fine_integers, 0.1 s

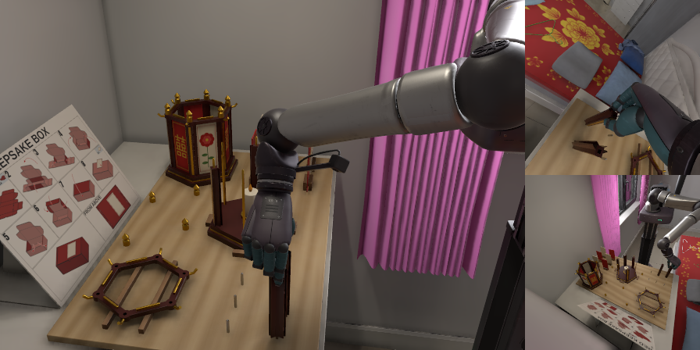R 442 276 164, 0 0 -100, 2 100 0, 3, tips 15 32 125, 17 57 126, 6 44 68, -9 40 61, -21 40 55. Base. Camera 382 906 696, 12 -87 -48, -99 -13 0
44241,27579,16406,384,31410,34,282,1512,3239,12472,1670,5661,12633,633,4381,6833,-939,4000,6072,-2068,4002,5499,0,0,0

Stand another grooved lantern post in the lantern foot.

44214,27617,18625,378,31415,21,0,1666,4200,12237,1813,4629,12305,632,4381,6617,-941,4001,5828,-2062,4000,5340,-24,-19,0
